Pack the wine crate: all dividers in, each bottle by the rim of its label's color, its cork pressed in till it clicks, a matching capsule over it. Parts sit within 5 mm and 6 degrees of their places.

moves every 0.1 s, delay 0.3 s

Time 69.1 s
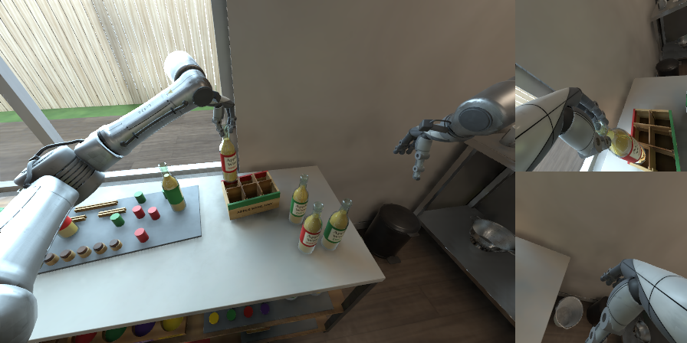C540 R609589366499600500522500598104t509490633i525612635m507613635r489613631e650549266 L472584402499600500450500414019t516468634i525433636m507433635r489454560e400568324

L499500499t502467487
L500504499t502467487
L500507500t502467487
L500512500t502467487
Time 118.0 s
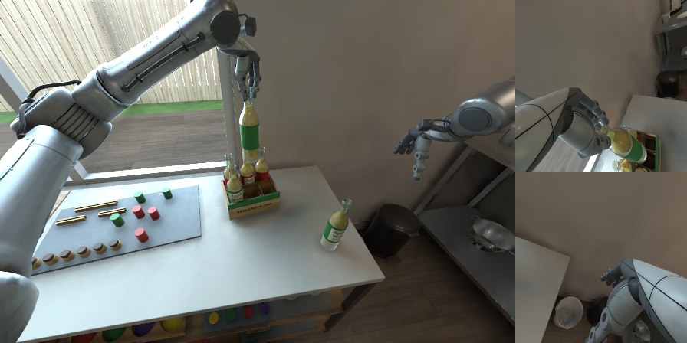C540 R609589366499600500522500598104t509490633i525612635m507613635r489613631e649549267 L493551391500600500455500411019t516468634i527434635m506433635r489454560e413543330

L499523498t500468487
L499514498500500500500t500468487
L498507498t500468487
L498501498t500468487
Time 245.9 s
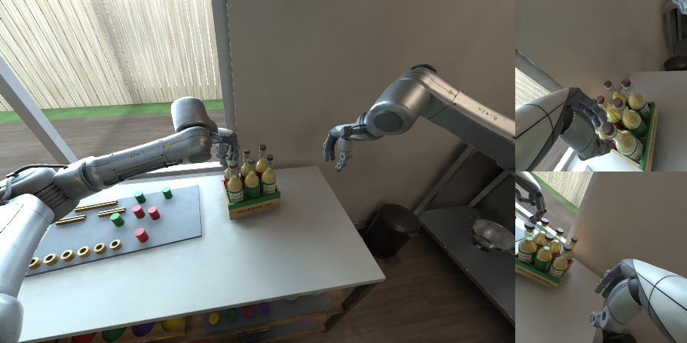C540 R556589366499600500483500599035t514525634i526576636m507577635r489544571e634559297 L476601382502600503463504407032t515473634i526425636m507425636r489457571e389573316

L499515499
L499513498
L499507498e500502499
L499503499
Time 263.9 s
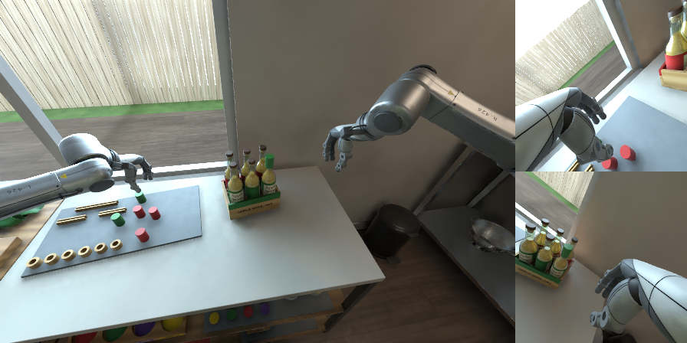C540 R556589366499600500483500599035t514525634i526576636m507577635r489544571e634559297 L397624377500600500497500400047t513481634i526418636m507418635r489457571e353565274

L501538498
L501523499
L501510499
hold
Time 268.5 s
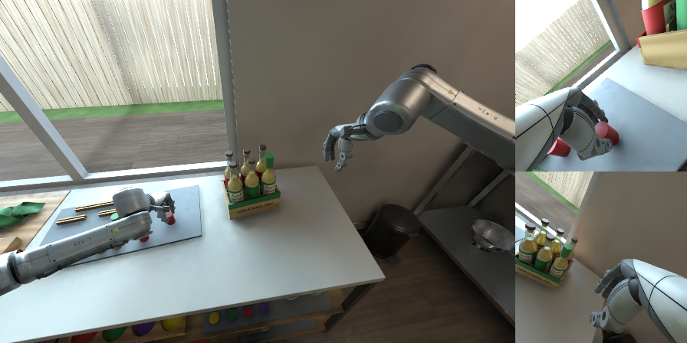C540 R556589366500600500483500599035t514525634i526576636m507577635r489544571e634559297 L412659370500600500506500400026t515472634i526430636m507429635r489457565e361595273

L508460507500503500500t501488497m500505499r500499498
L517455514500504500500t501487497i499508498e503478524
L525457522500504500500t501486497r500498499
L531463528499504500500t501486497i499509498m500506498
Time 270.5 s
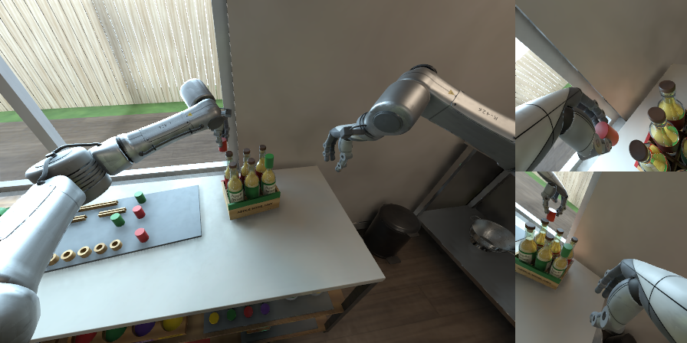C540 R556589366500600500483500599035t514525634i526576636m507577635r489544571e634559297 L465602416500600499484499401026t515472634i526431635m507430635r489453560e406568326

L549473489501504500500t501486496
L546484486501504500500t501486496e531489507
L540502486501503500500t501485497e525499504
L526517489500502500500t501485497
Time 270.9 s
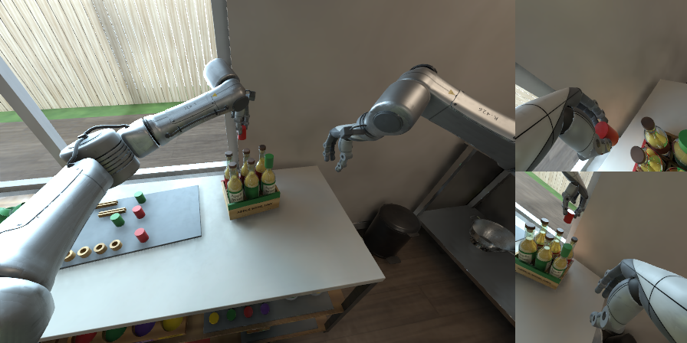C540 R556589366500600500483500599035t514525634i526576636m507577635r489544571e633559297 L487589419500600499478499403026t515472634i526431636m506430635r489453560e421561332

L512522494t501486497
L501517498t501485496
L498508499t501485496
L498501498t501485496
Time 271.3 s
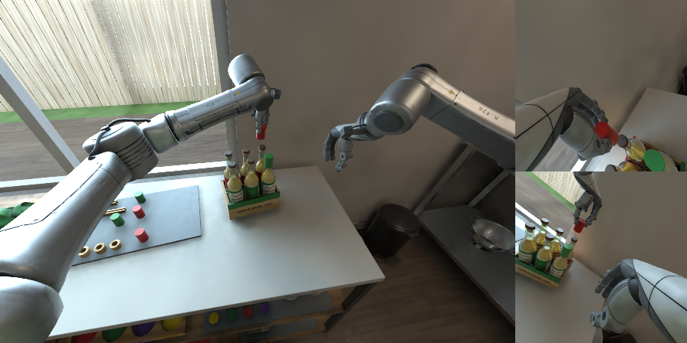C540 R556589366499600500483500599035t514525634i526576636m507577635r489544571e633559297 L504588414499600500474500404026t515472634i526431635m506430635r489453560e430560334

Lt501486496
Lt501486496
Lt501486496
Lt501486497m500504499
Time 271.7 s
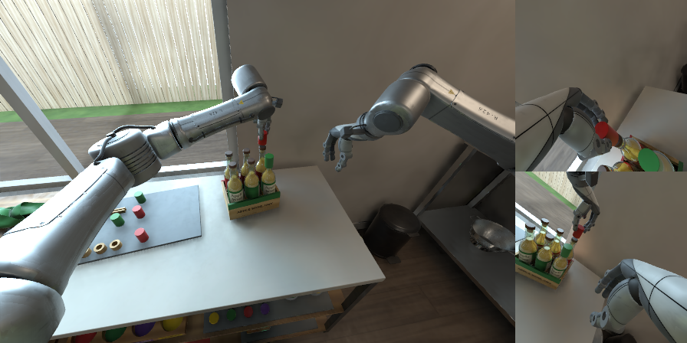C540 R556589366499600500483500599035t514525634i526576636m507577635r489544571e633559297 L505593414500600500473500404026t515472634i526431635m506430635r489453560e431562333

L497499499t501486497
Lt501486497
Lt501486497
Lt501486497
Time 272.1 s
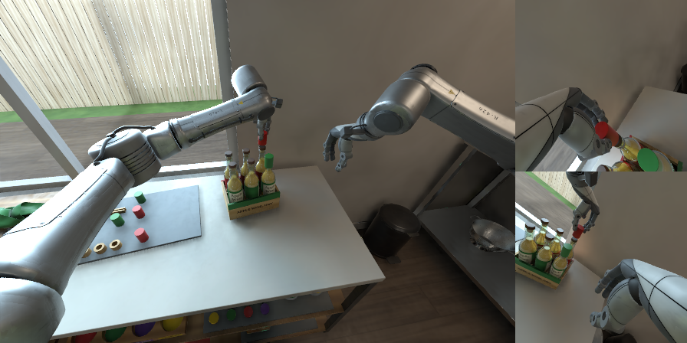C540 R556589366499600500483500599035t514525634i526576636m507577635r489544571e633559297 L505593414500600500473500404026t515472634i526431635m506430635r489453560e430563333

Lt501486497
L499500498t501486497
L500505499t501486497
L500511499t501486497
L500516499t501486497
L500518498t501486496
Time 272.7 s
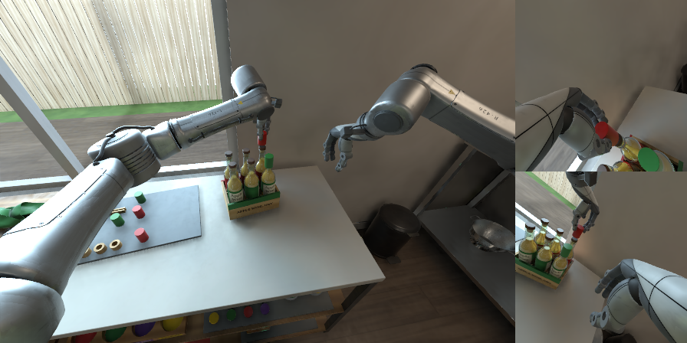C540 R556589366499600500483500599035t514525634i526576636m507577635r489544571e633559297 L504593414500600500473500404026t515472634i526431635m506429635r489453560e430563333

L499519498t500486496
L499519498t500486496
L499519499t500486497i499510497
L499517499t500486497
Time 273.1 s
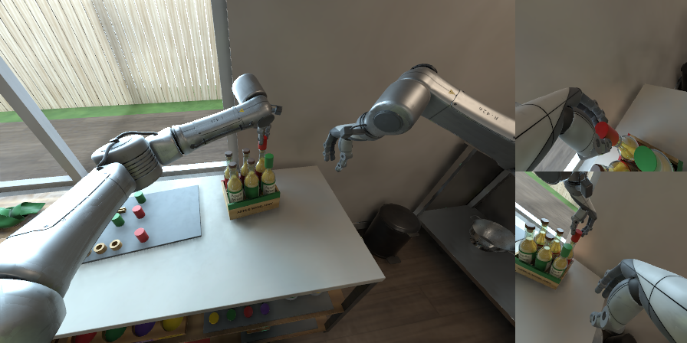C540 R556589366499600500483500599035t514525634i526576636m507577635r489544571e633559297 L505599414500600500473499404026t515472634i526431635m506429635r489453560e430566333

L498510499t500486497
Lt500486497i498509497
Lt500486496
Lt500486496
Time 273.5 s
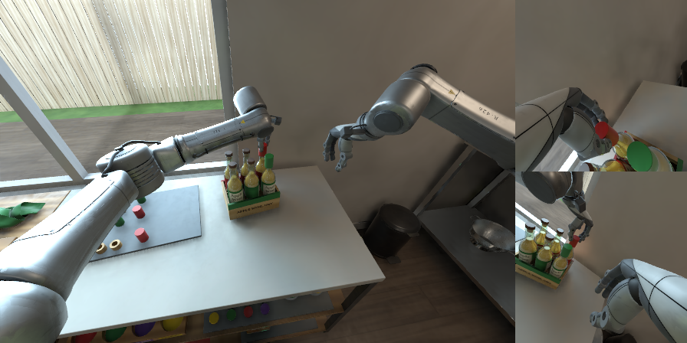C540 R556589366499600500483500599035t514525634i526576636m507577635r489544571e633559297 L505607414500600500473500404026t515472634i526431635m506429635r489453560e431571332

Lt500489498i499507498m500503499
L499499499t500496500i500502500m500501500
Lt500501500i501500500m500499500
L499498498i500499500
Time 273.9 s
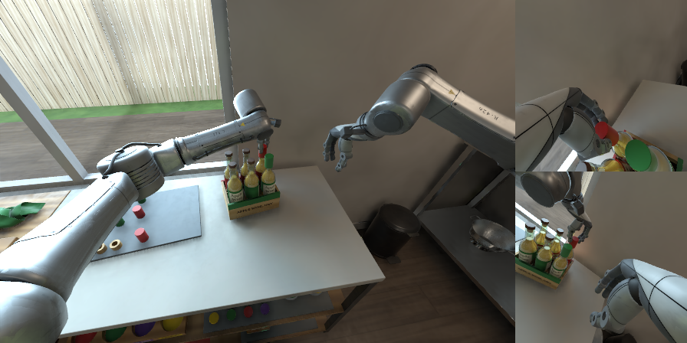C540 R556589366499600500483500599035t514525634i526576636m507577635r489544571e633559297 L505608414500600500473500404026t515472634i526431635m506429635r489453560e430572332

Lt500501500m500499500
Li499499500m500499500
Lt500503500i500497500m500497500
L499499499t499504500i500493500m500494500r500501503
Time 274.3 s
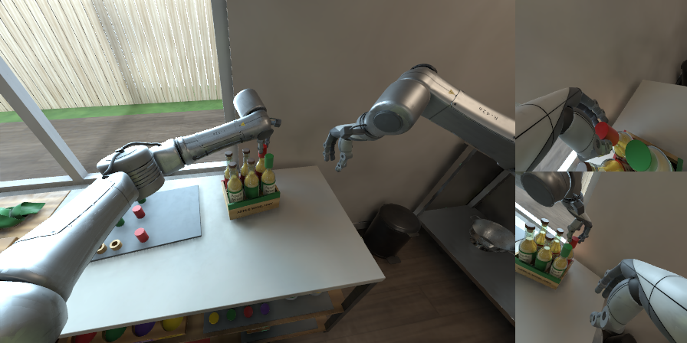C540 R556589366499600500483500599035t514525634i526576636m507577635r489544571e633559297 L505608414500600500473500404029t515474634i526430635m506428636r489453560e430571332

Lr500501506
Lt500501500r500501506
L499497498t500499500r500501506
L499489498t500502500i500496500m500496500r500502505
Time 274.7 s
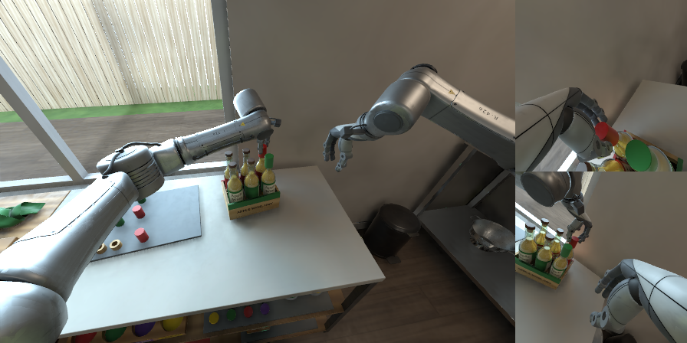C540 R556589366499600500483500599035t514525634i526576636m507577635r489544571e633559297 L505608414500600500473500404037t514477634i526425635m506424636r489454562e430571332

L498479498t500503500i500496500e501485503
L495467497500499500500r500501502
L489461493500498500500r500500501
L475469485500496500500
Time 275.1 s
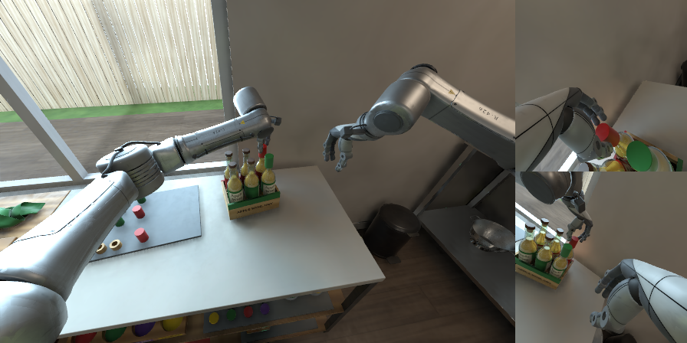C540 R556589366499600500483500599035t514525634i526576636m507577635r489544571e633559297 L505605414500600500473500404042t514478634i526420636m506420636r489456570e430571332

L459481477500495500500
L450495473500496500500
L448504471499497500500
L448508471499496500500
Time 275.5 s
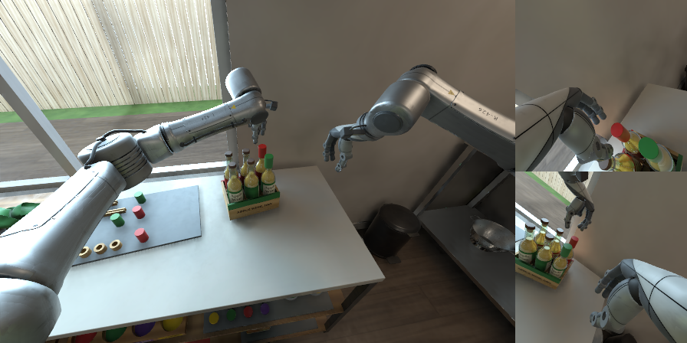C540 R556589366499600500483500599035t514525634i526576636m507577635r489544571e633559297 L498593410500600500477500403046t513480634i526418636m506418636r489457571e425564333

L448509471499496500500e451509477
L448509470499496500500e453507475
L449509470499496500500e454505472
L448510470499497500500
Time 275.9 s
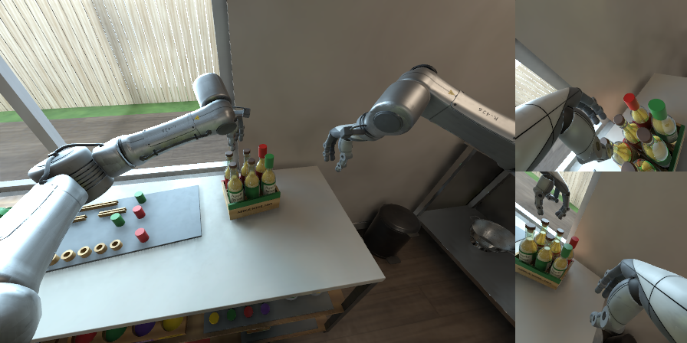C540 R556589366499600500483500599035t514525634i526576636m507577635r489544571e634559297 L478594399500600501483501402046t513480634i526418636m506418636r489456571e405569326

L448510471498497500500
L448509471498496500500
L449509471499496501500
L449509471499496501500
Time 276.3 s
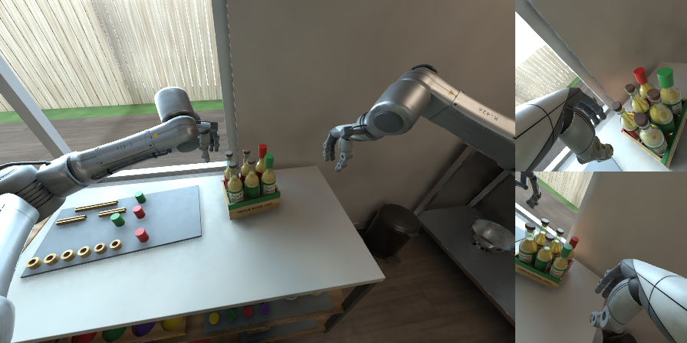C540 R556589366499600500483500599035t514525634i526576636m507577635r489544571e634559297 L457598387500600501487501401046t513480634i526418636m506418636r489456571e384571314

L449509471499496500500
L449509470499496500500
L449509470499497500500e469484453
L450510471499497500500e471481450
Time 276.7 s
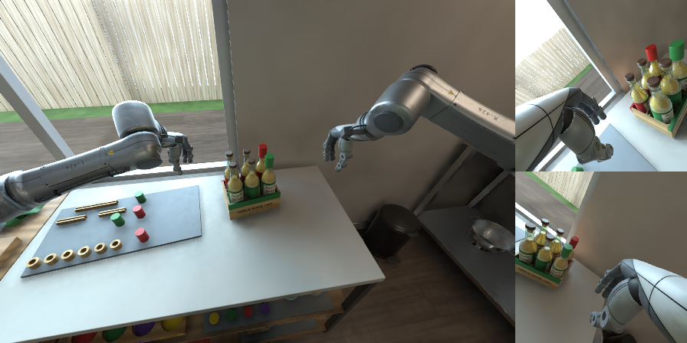C540 R556589366499600500483500599035t514525634i526576636m507577635r489544571e634559297 L436602376500600501493501400046t513480634i526418636m506418636r489456571e368571298

L451512472500496500500e475477450
L452518473500495500500e481479454
L456525474500496500500
L461534477499497500500
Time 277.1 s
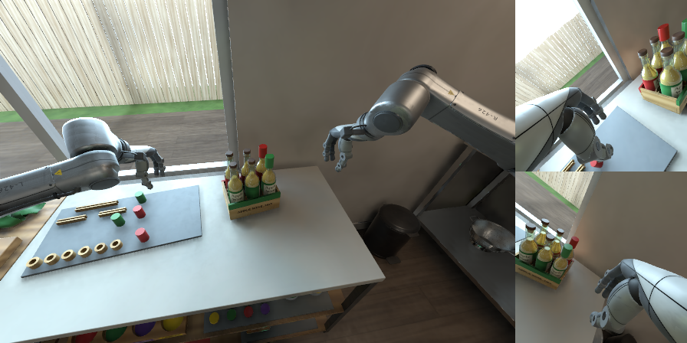C540 R556589366499600500483500599035t514525634i526576636m507577635r489544571e634559297 L416606364501600500498500400046t513480634i526418636m506418636r489456571e354565277

L468542481499497501500
L476550486
L484554490
L492554494
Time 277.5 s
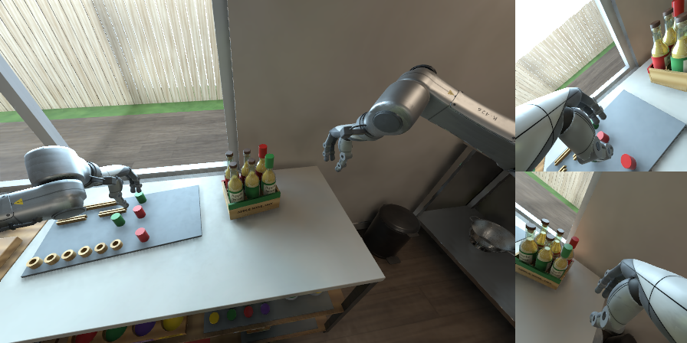C540 R556589366499600500483500599035t514525634i526576636m507577635r489544571e634559298 L398618355500600500503500400046t513480634i526418636m506418636r489456571e347557258

L497551497501500500500
L500540498
L501528498
L501513499
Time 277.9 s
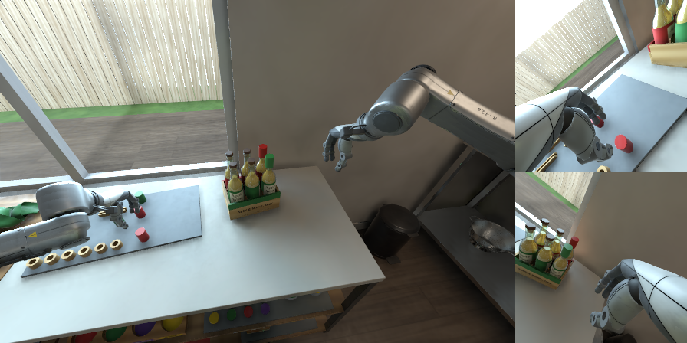C540 R556589366500600500483500599035t514525634i526576636m507577635r489544571e634559297 L392640352500600499504499400046t513480634i526418636m506418636r489456571e347566253

L501504499
hold
hold
hold
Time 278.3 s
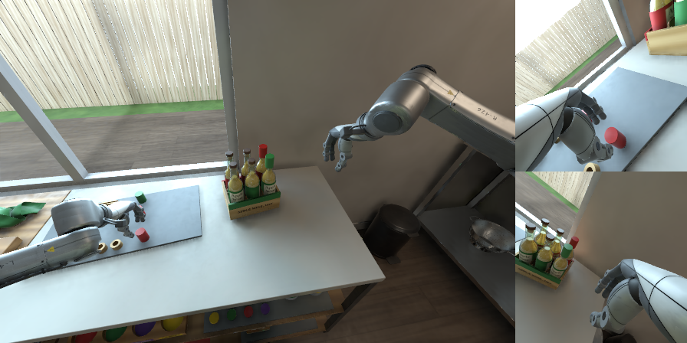C540 R556589366500600500483500599035t514525634i526576636m507577635r489544571e634559297 L392650351500600500504500400046t513480634i526418636m506418636r489456571e348577252

hold
L501498499
L502498499
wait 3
L501505499t501496500i500504500m500504500
L501511499t501494500i500505500m500506500
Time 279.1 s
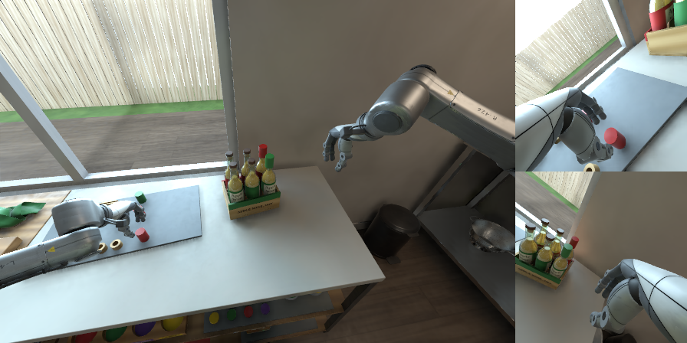C540 R556589366500600500483500599035t514525634i526576636m507577635r489544571e634559297 L393650351500600500504500400046t513480634i526418636m506418636r489456571e348577252

L500516499i500505500
L500517499t501495500i500506500m500506500
L501515499t501496500i500506500m500506500
L501512499t501496500i500506500m500506500
L501506499t501495500i500506500m500506500
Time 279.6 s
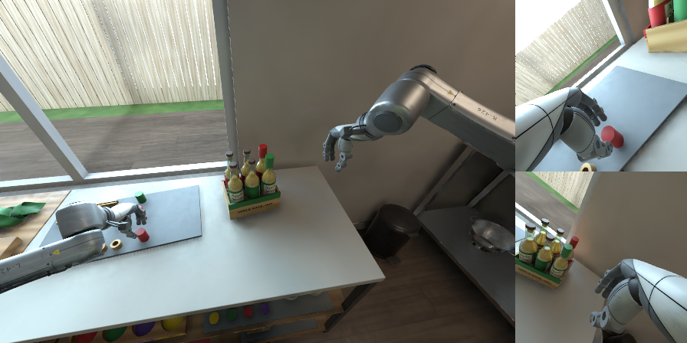C540 R556589366500600500483500599035t514525634i526576636m507577635r489544571e634559297 L393654352500600500504500400036t514476634i526423636m506423636r489456571e349580252

Lt500497499i499502499m500502499
Lt501492498i499503499m500503498r500500498
Lt501486496i499505498m500505497r500500497
L500500499t501485496i499507498m500506497r500500497
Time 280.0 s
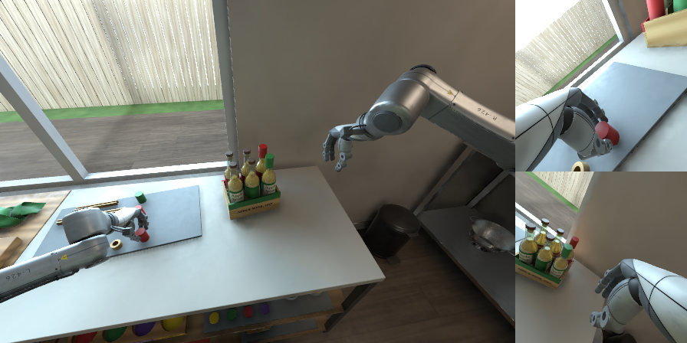C540 R556589366500600500483500599035t514525634i526576636m507577635r489544571e634559297 L393659351500600500504500400028t515473635i526428636m506429636r489456571e350585252

Lt501485497i499508498m500507498r500500497
Lt501486497r500500497
Lt501486497r500500497
L500498499t501486496r500500497
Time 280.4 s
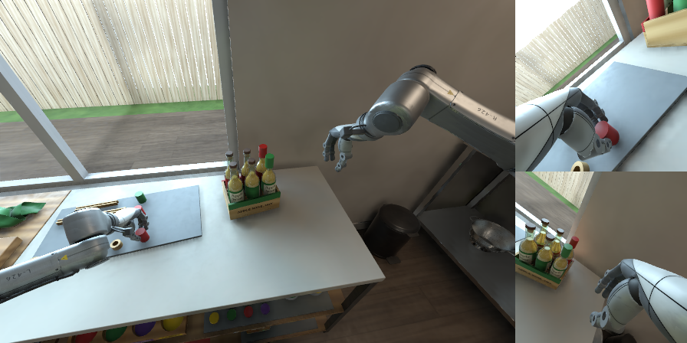C540 R556589366500600500483500599035t514525634i526576636m507577635r489544571e634559297 L393659351500600500504500400026t515471634i526429635m506429635r489456568e351585252

L500489499t501486496r500499497e497489504
L501477500500501500500t501486496r500499497
L504461501500502500500t501486496
L507452502500502500500t501486497r500499498
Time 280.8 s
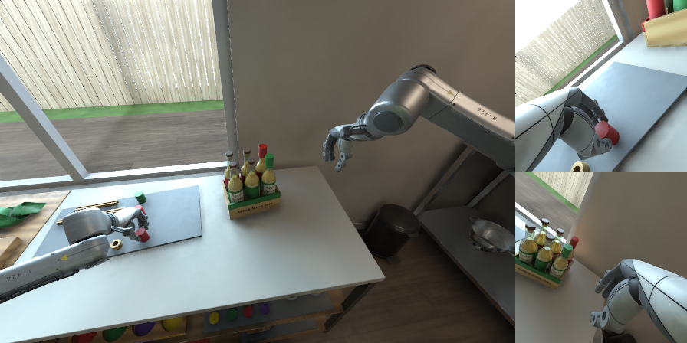C540 R556589366500600500483500599035t514525634i526576636m507577635r489544571e634559298 L393659351500600500504500400026t515471634i526429635m506430635r489456565e350585252

L513446506500503500500t501486497
L519446510499503500500t501486497r500499499
L526449514499504500500t501486496r500499499
L532454518500504500500t501486496
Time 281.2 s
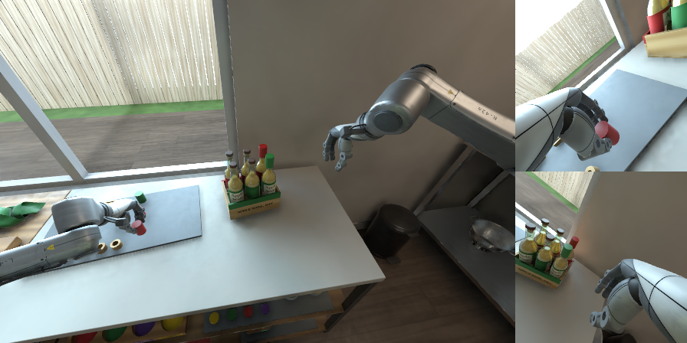C540 R556589366500600500483500599035t514525634i526576636m507577635r489544571e634559297 L394648352500600500503500400026t515471634i526429635m506430635r489455562e348574253

L538460521500503500500t500486496
L542465523500503500500t500486497
L545470524500503500500t500486497
L546475525500503500500t500486497
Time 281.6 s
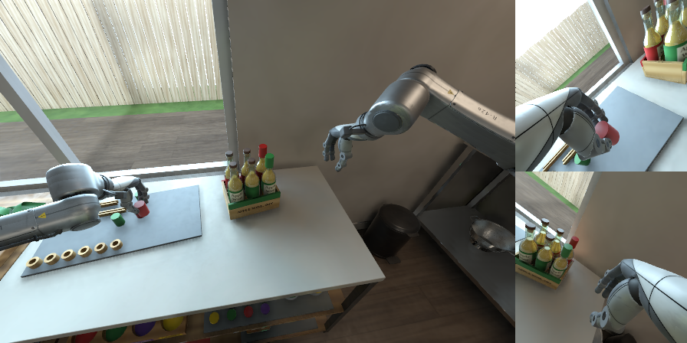C540 R556589366500600500483500599035t514525634i526576636m507577635r489544571e634559298 L404625358500600500498500400026t515471634i526429635m506430635r489454560e349566261

L547476526500503500500t500486496e528508551
L547477526500503500500t500486496
L547476526501503500500t500486496
L547477526501503500500t500486497
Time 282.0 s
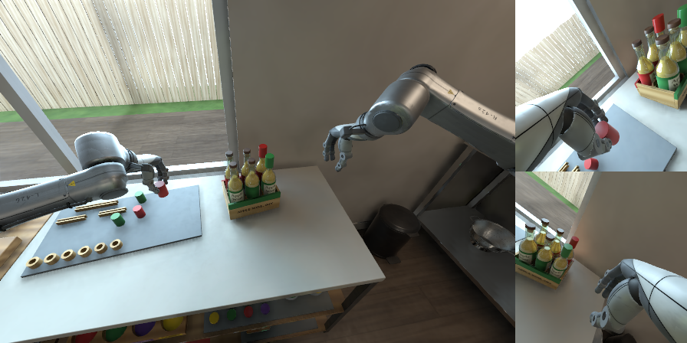C540 R556589366500600500483500599035t514525634i526576636m507577635r489544571e634559297 L421613368500600500494500400026t515471634i526429635m506430635r489454560e356571280

L546476526501503500500t500486497
L547476526t500486497
L547476526501502499500t500486496
L547477526501503499500t500486496
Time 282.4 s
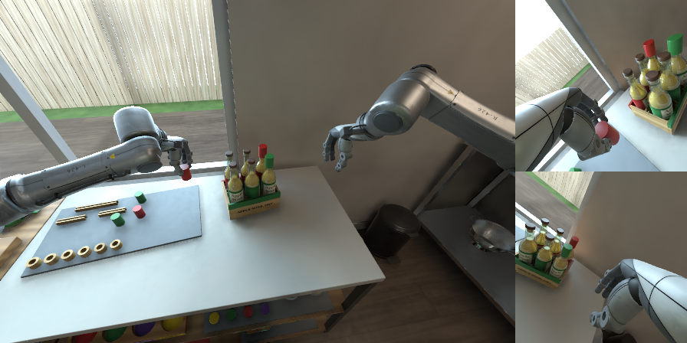C540 R556589366500600500483500599035t514525634i526576636m507577635r489544571e634559297 L440604379500600500489500401026t515471634i526429635m506430635r489454560e369572299

L546477526501503500500t500486496
L546477525501503500500t500486497e545484531
L546476525501503500500t500486497
L545479525501503500500t500486497
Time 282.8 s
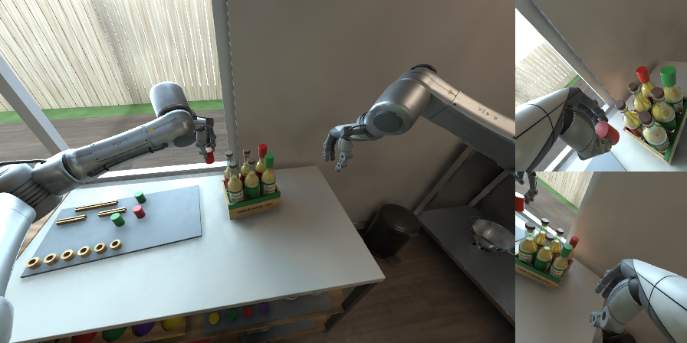C540 R556589366500600500483500599035t514525634i526576636m507577635r489544571e634559297 L460595391500600500486500401026t515471634i526429635m506430635r489454560e386569315

L542493524501502499500t500486496
L536508521501502499500t500486496
L521519513t500486496
L508521505t500486497
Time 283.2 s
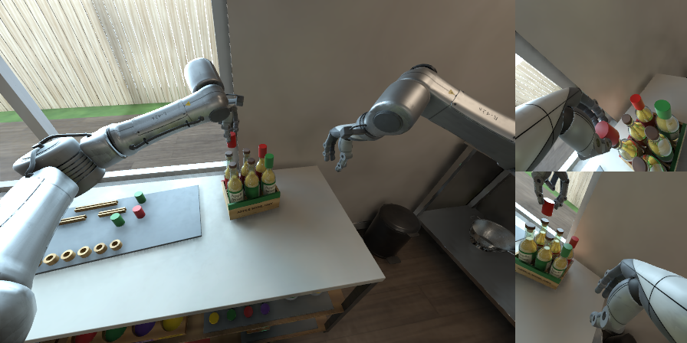C540 R556589366500600500483500599035t514525634i526576636m507577635r489544571e633559297 L479586402499600499482499402026t515471634i526429635m506430635r489454560e405562327

L499514500t500486497
Lt500486497
Lt500486496
L499500499t500486496
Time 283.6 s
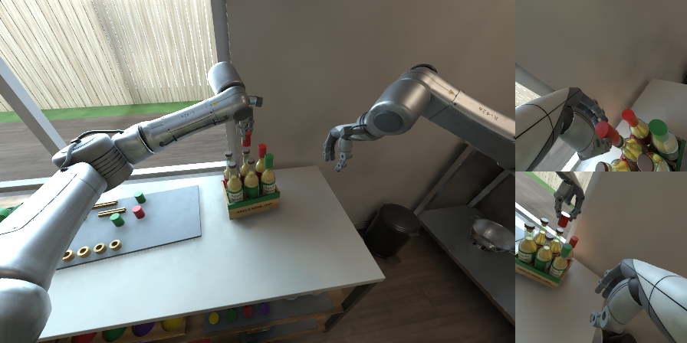C540 R556589366499600500483500599035t514525634i526576636m507577635r489544571e633559297 L489591408500600499480499402026t515471634i526429635m506430635r489454560e415564330

Lt500486496
Lt500486497
L497500499t500486497
Lt500486497
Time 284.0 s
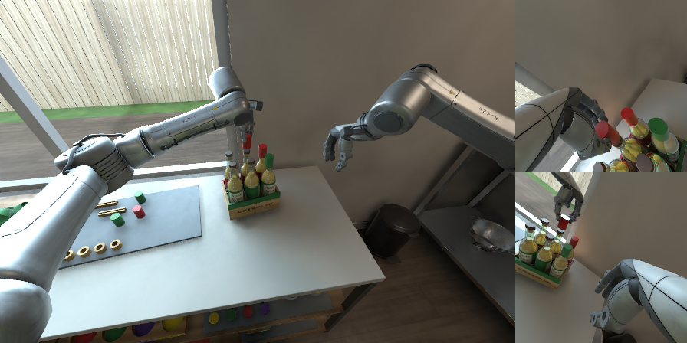C540 R556589366499600500483500599035t514525634i526576636m507577635r489544571e634559297 L489593408500600500480500402026t515471634i526429635m506430635r489454560e415566330

L497500498t500486496
Lt500486496
Lt500486496
Lt499486497
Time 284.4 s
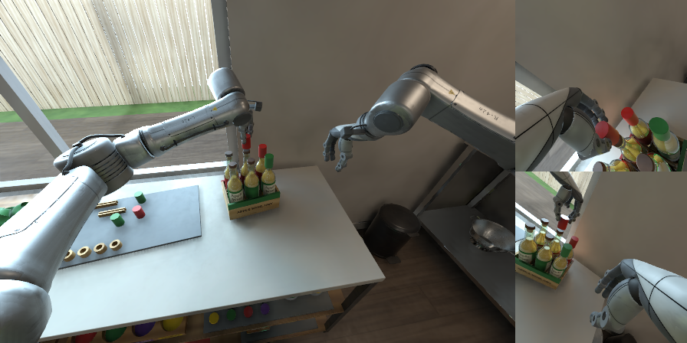C540 R556589366499600500483500599035t514525634i526576636m507577635r489544571e633559297 L489593408500600500480500402026t515471634i526429635m506430635r489454560e415566330

L499502499t499486497
L499508498t499486497
L499514498t499486496
L499516498t499486496
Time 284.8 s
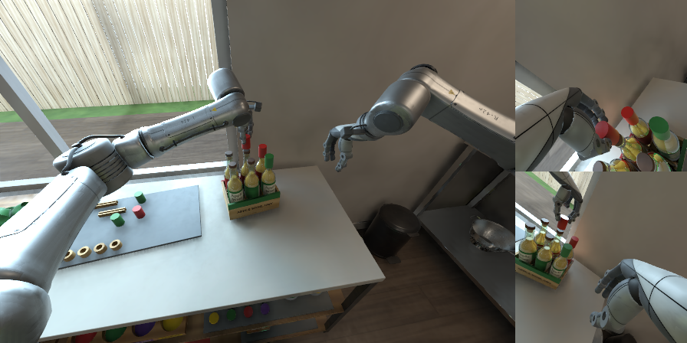C540 R556589366499600500483500599035t514525634i526576636m507577635r489544571e633559297 L489593408500600500480500402026t515471634i526429635m506430635r489454560e414566330

L499518499t499486496
L499519499t499486497
L499519499t499486497
L499518498t499486497e501509498
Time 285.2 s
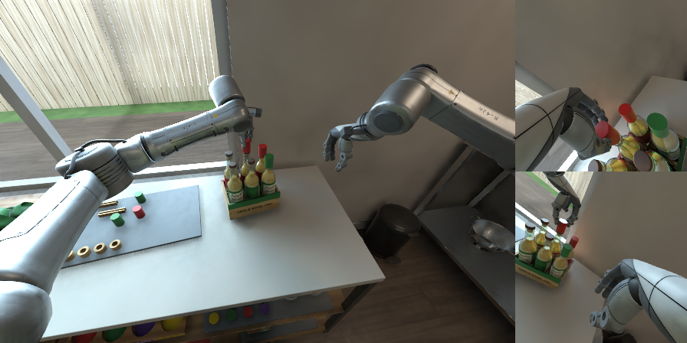C540 R556589366499600500483500599035t514525634i526576636m507577635r489544571e633559297 L489597408500600500480500402026t515471634i526429635m506430635r489454560e414569329

L499513498t499486496e501505499
Lt499486496
L498501499t499486496
L499500499t499486497
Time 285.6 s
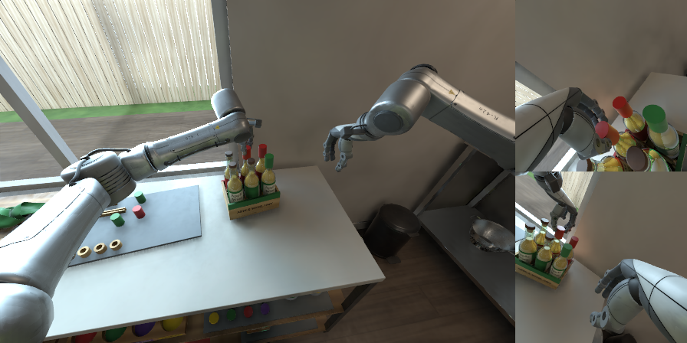C540 R556589366499600500483500599035t514525634i526576636m507577635r489544571e633559297 L489606408500600500480500402026t515471634i526429635m506430635r489454560e414573328

Lt499486497
Lt499486497
Lt499486496
Lt499493498i499504499m500503499
L499499499t500499500i500500501m500501500
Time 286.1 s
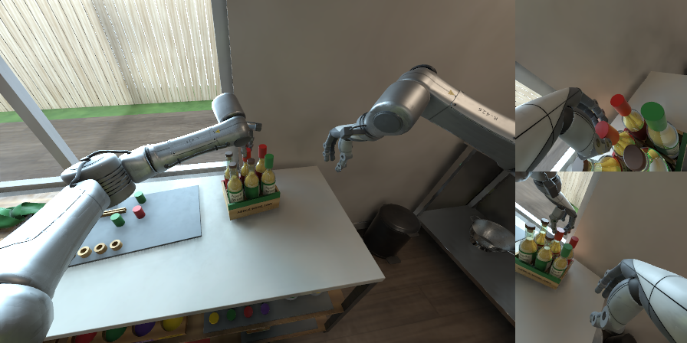C540 R556589366499600500483500599035t514525634i526576636m507577635r489544571e633559297 L489608408500600500480500402026t515471634i526429635m506430635r489454560e414574328

Lt500501500i500499500m500499500
hold
Lt500501500i500499499m500499500
Li500498500m500498500
Lt499504500i500494500m500494500r500500501
Lt499504500m500493500r500502505
L499498498t500503500m500495500r500501506
Lr500501506
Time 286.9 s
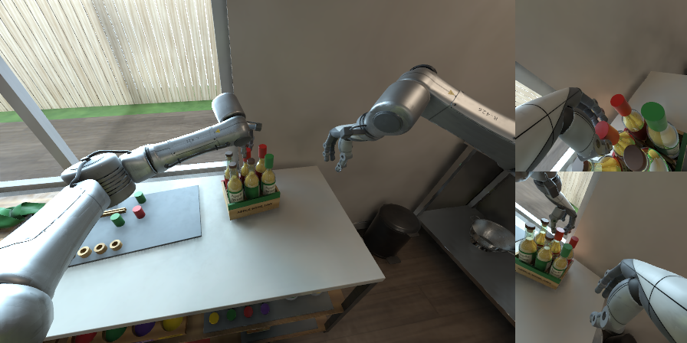C540 R556589366499600500483500599035t514525634i526576636m507577635r489544571e633559297 L489608408500600500480500402031t515474634i526427635m506427636r489454560e414574328

Li499500500r500501506
L499498499r500501505
Lt500499500
hold
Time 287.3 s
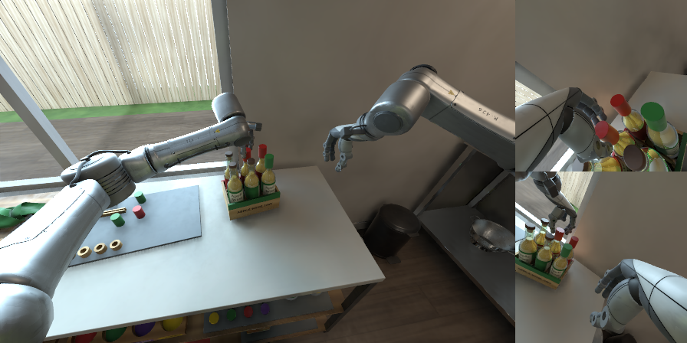C540 R556589366499600500483500599035t514525634i526576636m507577635r489544571e633559297 L489608408500600500480500402040t514477634i526422635m506421636r489455567e414574328

L499497498t500501500i500498500m500499500
L499489498t499504500i500496500m500497500
L498479499
L494468498500498500500
L488463495500496500500
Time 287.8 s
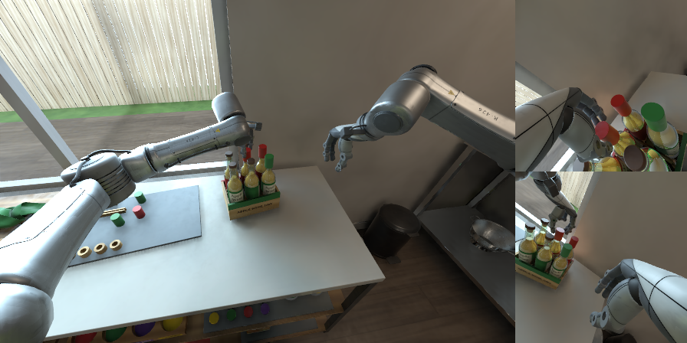C540 R556589366499600500483500599035t514525634i526576636m507577635r489544571e633559297 L489608408500600500480500402039t514477634i525422635m506421636r489456571e414574328

L472474491500494500500
L456490487500493500500e468497489
L446507485500493500500e460505483
L444515485500493500500
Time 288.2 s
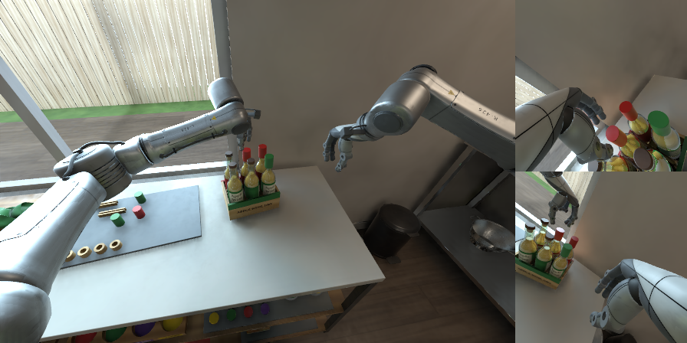C540 R556589366499600500483500599035t514525634i526576636m507577635r489544571e633559297 L487599407500600500482500402046t513480634i525418635m506418636r489456571e413568329

L445520485499494500500
L446519485499494500500
L447519484499494500500
L446519484499494501500
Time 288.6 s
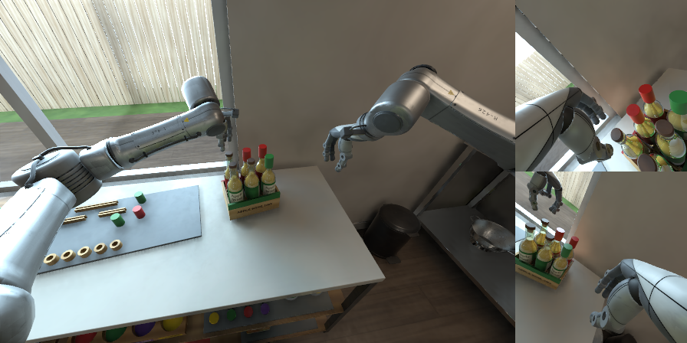C540 R556589366499600500483500599035t514525634i526576636m507577635r489544571e634559297 L468597402500600501492501400046t513481634i525418635m506418636r489456571e397569322

L446519485500494501500e467504471
L446519485500494500500e468502470
L447519484499494500500
L447518485499494500500
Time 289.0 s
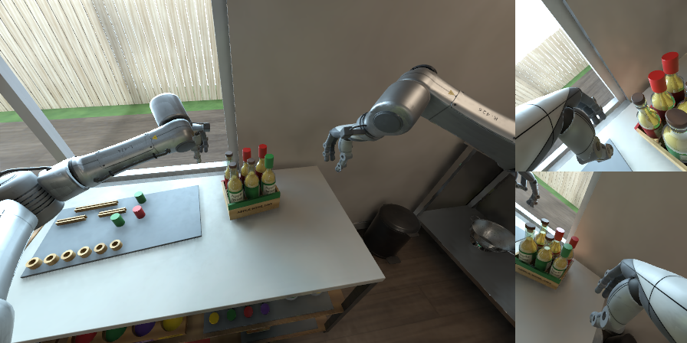C540 R556589366499600500483500599035t514525634i526576636m507577635r489544571e634559297 L449604397501600500500500400046t513481634i525418635m506418636r489456571e381574310

L448517485500494500500
L447519485500494500500
L447519485500494500500
L447519485500494501500e481495470
